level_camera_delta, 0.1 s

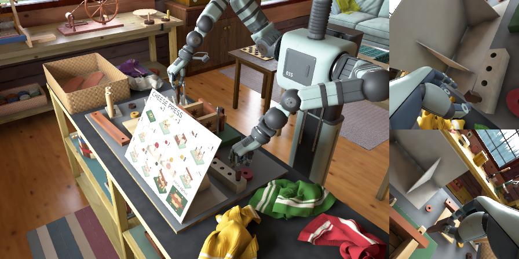R -76 583 1218, 0 100 -1, -85 0 -53, 2, tips 13 29 104, 14 50 105, 6 38 53, -8 36 47. L 149 684 828, 0 100 0, 98 0 20, 24, tips 13 -14 105, 13 -64 106, 5 -37 63, -8 -34 55. Base. Camera 1633, 0 55 84, 100 0 0

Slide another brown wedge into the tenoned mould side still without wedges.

R498523503501502501498t503515495i502485494m500499501r500501500 L500500500500500500501t500500500i500500500m500500499 B500500500
